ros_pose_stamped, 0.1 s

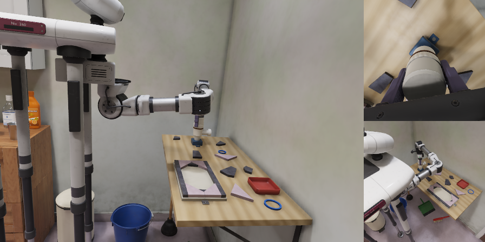R 723 231 126, 1 0 -100, 70 71 0, 57. Base. Camera 233 -1011 463, 29 93 -24, 96 -27 9
pose: {position: {x: 0.7232, y: 0.2308, z: 0.1261}, orientation: {x: 0.381, y: 0.925, z: 0.001, w: 0.003}}
gripper: {position: 0.0571}
base: {forward: 0.0000, left: 0.0000, turn_left: 0.000}

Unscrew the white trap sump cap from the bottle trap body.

pose: {position: {x: 0.7223, y: 0.2313, z: 0.1268}, orientation: {x: 0.133, y: 0.991, z: -0.002, w: -0.002}}
gripper: {position: 0.0476}
base: {forward: -0.0001, left: -0.0001, turn_left: 0.000}
